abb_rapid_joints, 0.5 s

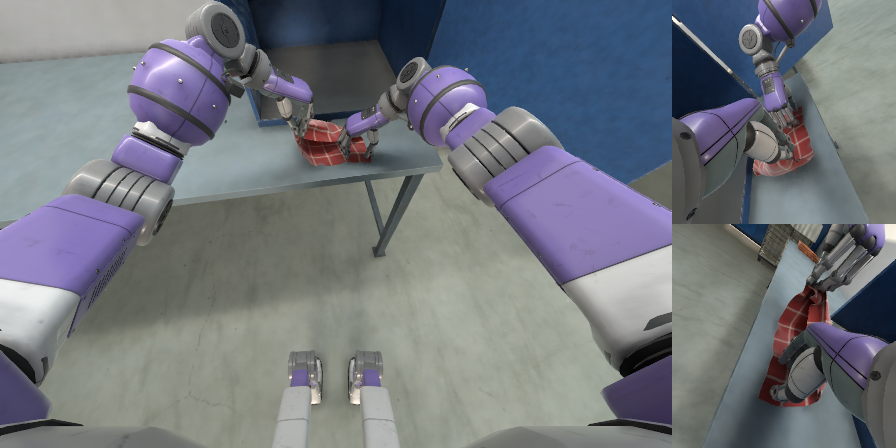R joints 92 7 -50 24 87 -74 -85, 629 -60 816, 0 4 -100, 6 100 4, 37, tips 15 20 124, 21 72 125, 4 72 125, -13 72 122. L joints 80 21 -34 73 67 -84 -41, 601 85 918, 0 0 -100, -34 94 0, 0, tips 14 -42 125, 23 -48 125, 4 -49 127, -13 -47 122. Torso joints 422. Base. Head 0 62. Camera 153 0 1284, 47 0 -88, 0 -100 0
T_ROB_R: MoveAbsJ [92.0,7.0,-49.7,23.9,87.2,-73.6,-84.5], vmax, fine, tool0;
T_ROB_R: g_MoveTo 36.7;
T_ROB_R: Set_thumb [15.2,20.2,124.5];
T_ROB_R: Set_index [20.8,71.9,125.3];
T_ROB_R: Set_middle [4.0,71.9,125.2];
T_ROB_R: Set_ring [-12.5,72.3,121.6];
T_ROB_L: MoveAbsJ [80.3,20.7,-33.9,72.9,67.4,-83.7,-41.5], vmax, fine, tool0;
T_ROB_L: g_MoveTo 0.0;
T_ROB_L: Set_thumb [14.3,-41.8,124.8];
T_ROB_L: Set_index [23.1,-47.6,124.8];
T_ROB_L: Set_middle [4.2,-48.9,126.6];
T_ROB_L: Set_ring [-12.7,-47.0,122.0];
Set_torso [422.2];
Set_base [0.0,0.0,0.0];
Set_head [0.0,62.1];

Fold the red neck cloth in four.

T_ROB_R: MoveAbsJ [92.0,6.3,-49.5,22.4,87.4,-73.4,-85.5], vmax, fine, tool0;
T_ROB_R: g_MoveTo 20.4;
T_ROB_R: Set_thumb [15.0,28.3,124.5];
T_ROB_R: Set_index [20.8,62.4,125.3];
T_ROB_R: Set_middle [4.0,62.3,125.2];
T_ROB_R: Set_ring [-12.5,62.7,121.6];
T_ROB_L: MoveAbsJ [80.4,20.7,-33.9,72.7,67.4,-83.6,-41.6], vmax, fine, tool0;
T_ROB_L: Set_thumb [17.1,-63.5,116.0];
T_ROB_L: Set_index [19.8,-36.7,119.8];
T_ROB_L: Set_middle [4.2,-40.8,122.7];
T_ROB_L: Set_ring [-12.7,-46.9,122.0];
Set_base [0.0,-0.1,0.0];
Set_head [0.0,62.0];
